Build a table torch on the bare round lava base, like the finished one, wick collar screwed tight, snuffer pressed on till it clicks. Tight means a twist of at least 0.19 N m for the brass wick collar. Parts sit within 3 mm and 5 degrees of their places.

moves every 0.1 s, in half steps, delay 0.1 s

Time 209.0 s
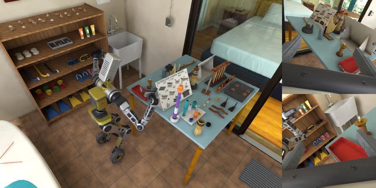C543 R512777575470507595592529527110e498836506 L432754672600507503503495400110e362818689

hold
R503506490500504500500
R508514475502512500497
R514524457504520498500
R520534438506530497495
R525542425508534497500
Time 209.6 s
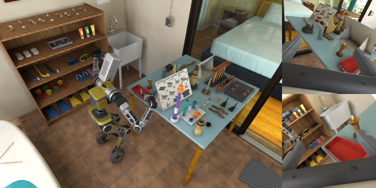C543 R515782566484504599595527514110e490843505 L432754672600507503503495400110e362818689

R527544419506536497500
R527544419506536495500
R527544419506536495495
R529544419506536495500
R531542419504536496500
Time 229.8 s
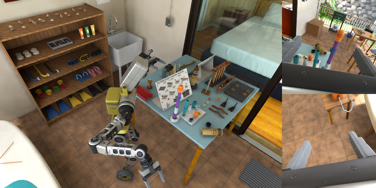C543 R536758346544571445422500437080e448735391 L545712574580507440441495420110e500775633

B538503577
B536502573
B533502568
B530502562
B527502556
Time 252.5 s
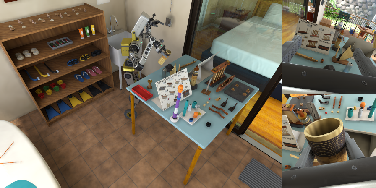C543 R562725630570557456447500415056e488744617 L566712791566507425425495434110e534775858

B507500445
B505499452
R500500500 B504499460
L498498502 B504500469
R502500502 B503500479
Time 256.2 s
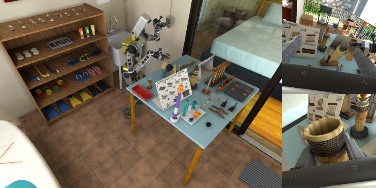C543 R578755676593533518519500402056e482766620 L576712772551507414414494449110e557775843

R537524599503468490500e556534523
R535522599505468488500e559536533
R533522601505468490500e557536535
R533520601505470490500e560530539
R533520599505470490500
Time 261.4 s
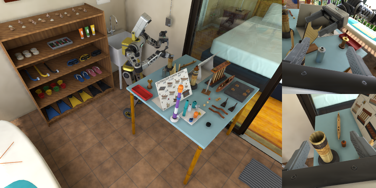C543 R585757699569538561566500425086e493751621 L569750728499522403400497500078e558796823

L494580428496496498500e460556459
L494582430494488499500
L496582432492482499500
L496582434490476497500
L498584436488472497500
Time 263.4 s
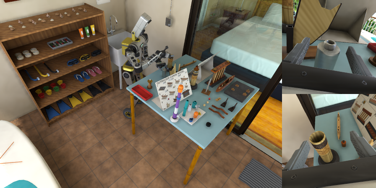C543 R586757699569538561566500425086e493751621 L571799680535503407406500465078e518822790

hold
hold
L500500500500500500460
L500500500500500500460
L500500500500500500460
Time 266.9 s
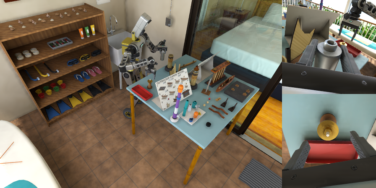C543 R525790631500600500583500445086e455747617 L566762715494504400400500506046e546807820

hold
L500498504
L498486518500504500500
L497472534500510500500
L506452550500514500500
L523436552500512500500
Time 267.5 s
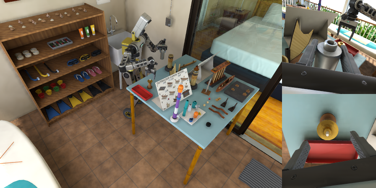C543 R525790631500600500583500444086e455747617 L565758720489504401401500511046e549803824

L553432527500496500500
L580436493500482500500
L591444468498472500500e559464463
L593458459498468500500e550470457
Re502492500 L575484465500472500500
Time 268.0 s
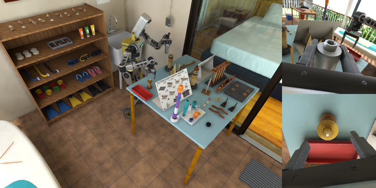C543 R525790631500600500583500444086e455748617 L583742721500504400400500500046e564793818

L552508475500478500500
L525530488
L508542495
L502540500
L500530500
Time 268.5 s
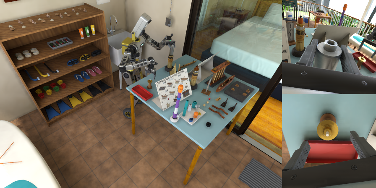C543 R525790631500600500583500445086e455747617 L593747717513504401401500487046e562796817

L498518500
hold
L500500500
hold
L500502500
L500514500
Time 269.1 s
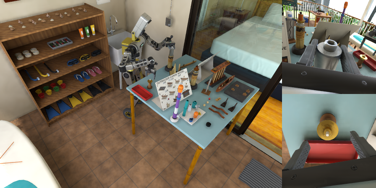C543 R525790631500600500583500444086e455747617 L593750717513504401401500487046e560797818

L500530500
L500550500
L500564500
L500566500
L500560500
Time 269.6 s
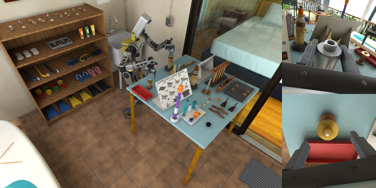C543 R525790631500600500583500444086e455747617 L593762717513504401401500487046e553802821

L500546500
L500530500
L500516500
hold
hold
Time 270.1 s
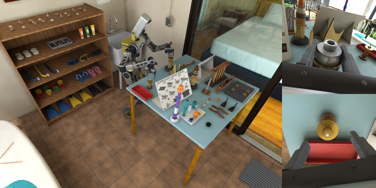C543 R525790631500600500583500444086e455747617 L593771717513503401401500487046e549805822

R500514502
R500532504
R498548502498500500500
R498556502
R500548502500500500500
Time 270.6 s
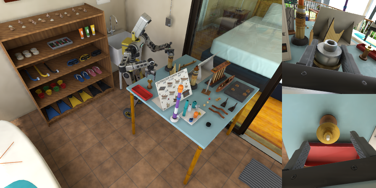C543 R525798631500600499583500445086e454749617 L593771717513504401401500487046e549805822

R500536502
R500518500
hold
hold
R500500500500500500460
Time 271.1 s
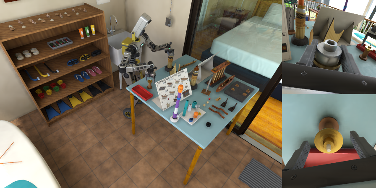C543 R525804632500600500583500445086e454749617 L593771717513504401401500487046e549805822

R502500500500500500460
R502500500500500500460
R500500500500500500490
R500500500500500500490
R500500500500500500490
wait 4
R500480500
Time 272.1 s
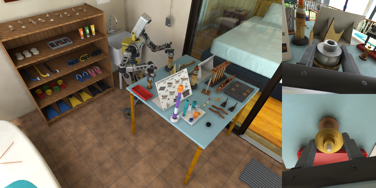C543 R525804632500600500583500445055e454749617 L593771717513504401401500487046e549805822

R500456500
R500428500
R502410504
R514408519500492502500e532480497
R527418536500484502500e556476495
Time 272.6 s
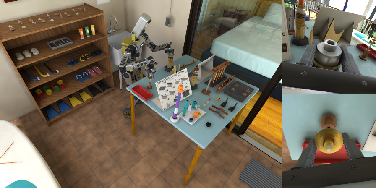C543 R526785633500600500584500446055e458746617 L593771717513504401401500487046e549805822

R543438554500474500500e570478496
R552458570500466500500
R559466577500464500500
R559466579500464500500
R559466579500464500500e588458522
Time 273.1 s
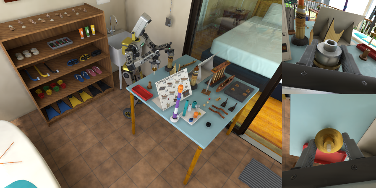C543 R540772652500600499596500474055e481741618 L593771717513504401401500487046e548804822

R559466579500464500500e577438529
R559464577500464500500e578444537
R557466577502464500500e574448543
R557466577502464498500e573456550
R559466577500464498500e571460556
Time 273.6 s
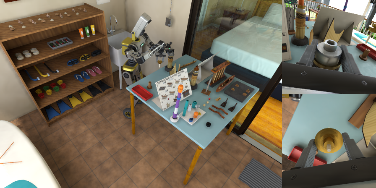C543 R556763673500600500600500507055e502726628 L593771717513504401401500487046e548805822

R559466577500464500500e566456562
R559466577500464500500e562460569
R557466577500464498500e561470573
R557466577500464498500e557476577
R559464577502464500500e550468586
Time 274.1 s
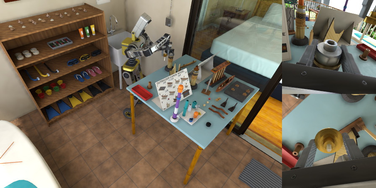C543 R572754694500600499591501541055e520717648 L593771717513504401401500487046e549805822

R559466579502464500500e545470592
R559466577500464498500
R557466575500464498500
R557468573500466498500
R550476568500470498500
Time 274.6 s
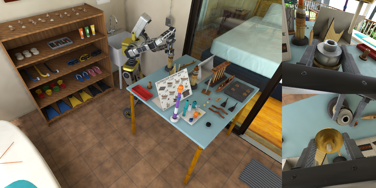C543 R587744715500600500573500569055e531712676 L593771717513504401401500487046e548805822

R534500545500480498500
R518520520500490500500
R508520503500496500500
hold
R500500500
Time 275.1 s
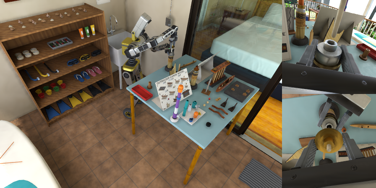C543 R592746721500600499565500576055e534714686 L593771717513504401401500487046e548805822

hold
R500500500
R500510500
R500522498502500500500
R502534498
R502542498
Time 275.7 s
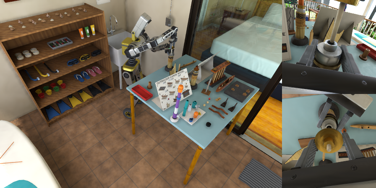C543 R592751721500600500565500576055e534716683 L593771717513504401401500487046e548805822

R500552500
R500560500
R500554500
R500542500
R500522500
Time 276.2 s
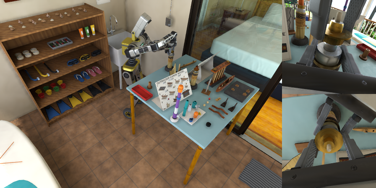C543 R592764721500600500565499576055e536722677 L593771717513504401401500487046e548805822

hold
hold
R500506500500546500500
R500506500500592500500
R500506500500610502500
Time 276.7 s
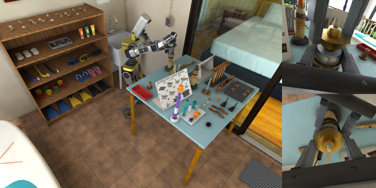C543 R592765721501600500586499551055e536722677 L592771717513504401401500487046e548805822

R502506500500612502500
R502504500500612500500e494486503
R500504500500612500500
R500504500500612500500 L502500500500498500500
R502504500500612498500
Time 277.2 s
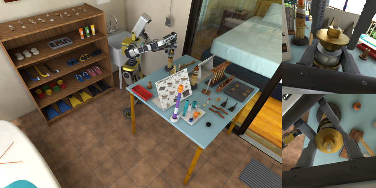C543 R592765721500600500588500452055e535719678 L593771717513504401401500487046e548804822

R502504500500612498500
R502504500500612498500
R502504500500612498500
R502504500500612500500e493484507
R502504500500612500500
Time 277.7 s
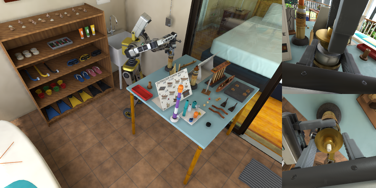C543 R592765721500600500503500400055e534715679 L593771717513504401401500487046e548804822

R502504500500612500500
R502504500500612500500
R502504500500612500500
R502504500500612500500
R502504500500612498500
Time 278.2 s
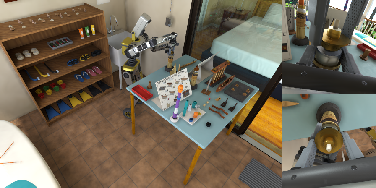C543 R592765721500600501416500446055e532712681 L593771717513504401401500487046e549804822

R502504500500612498500
R502504500500612500500
R502504500500612500500e489480517
R502502500500606498500
R500502500498566498500
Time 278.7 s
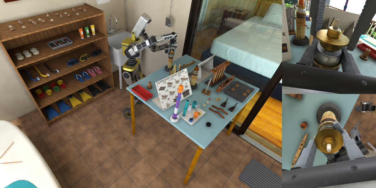C543 R592765721500600501410500544055e530708685 L593771717513504401401501487046e548805822

R502502498498524500500
hold
R500502498
R500502498500500498517
hold
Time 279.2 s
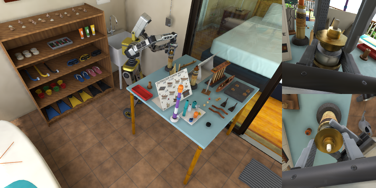C543 R592765721500600501415500553072e530707685 L593771717514504401401500486046e548805822

hold
hold
R500500502498494500500
R500500502500456500500
R500500500500416500500
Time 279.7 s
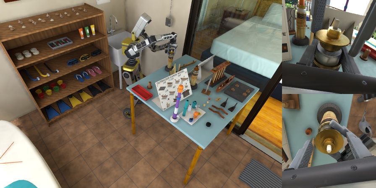C543 R592765721500600500409500541072e530708685 L593771717514504401401500486046e548805822

R500500498500398500500
R500500500500394500500
R500500500500394500500
R500500500500394500500
R500500500498394500500
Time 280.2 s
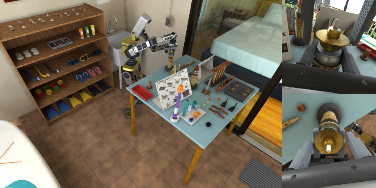C543 R592765721500600500415500447072e532712681 L593771717514504401401500486046e548805822

R500500500500394500500
R500500500500394500500
R500500500500394500500
R500500500500394500500
R500500500500394500500
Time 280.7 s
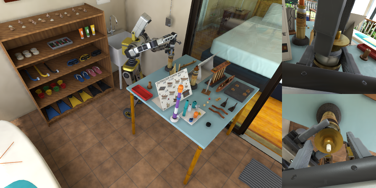C543 R592765721500600500498500400072e534716679 L593771717514504401401500486046e548805822

R500500500500394500500
R500500500500394500500
R500500500500394500500
R500500500500394500500e502504498
R500500500500394500500
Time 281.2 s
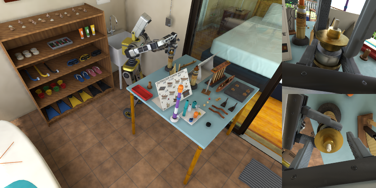C543 R592765721500600500583500444072e535719678 L593771717514504401401500486046e548804822

R500500500500394500500
R500500500500394500500
R500500500500394500500
R500500500500394500500
R500500500500394500500
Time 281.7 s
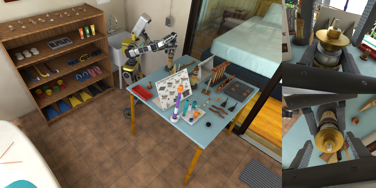C543 R592765721500600500592500539072e536721677 L593771717514504401401500486046e548804822

R500500500500394500500
R500500500500402500500
R500502500500438500500
R500500500
R500500500500496500500
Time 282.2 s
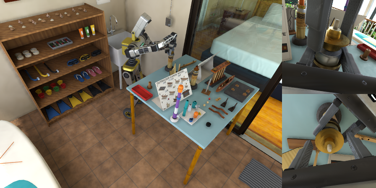C543 R592765721500600501548499588072e536723677 L593771717514504401401500486046e548804822

R500500500498500500460
R500500500498500500460
R500500500500500500460
R500500500500500500490
R500500500500508500490
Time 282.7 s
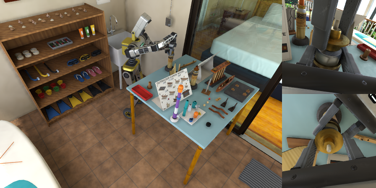C543 R592765721500600500547500588055e536723677 L593771717514504401401500486046e548804822

R500500500500546500490
R500500500500588500500
R500500500500606500500
R500500500500610500500e492486501
R500500500500610498500
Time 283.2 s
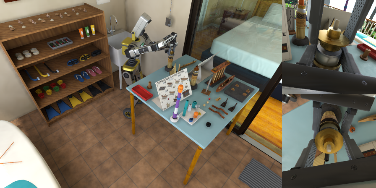C543 R592765721500600500595500533055e536721678 L593771717513504401401500487046e548805822

R500500500500610498500
R500500500500610498500
R500500500500610498500
R500500500500610498500
R502500500500610498500
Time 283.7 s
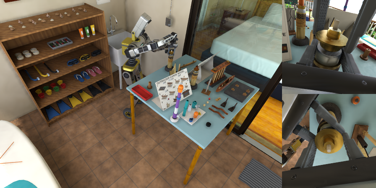C543 R592765721500600500577500436055e535719678 L593771717513504401401501487046e548805822

R502500498500610498500
R500500498500610498500e492480503
R500500498500610500500
R500500500498610500500
R500500500498610500500
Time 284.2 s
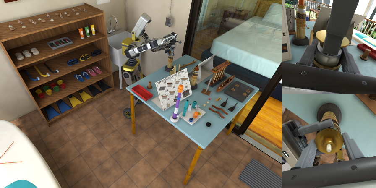C543 R592766721500600501485501401055e533715680 L593771717513504401401500487046e548805822

R500500500500612500500
R500500498500612500500
R500500500500610500500
R498500500500610500500
R500500500500610500500
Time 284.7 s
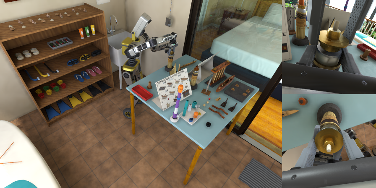C543 R592766721501600500407501463055e532712681 L593771717513504401401500487046e549805822

R500500500500610502500
R500500500500610500500e491482517
R500500500500610500500
R500500500500602500500
R500500500500564500500
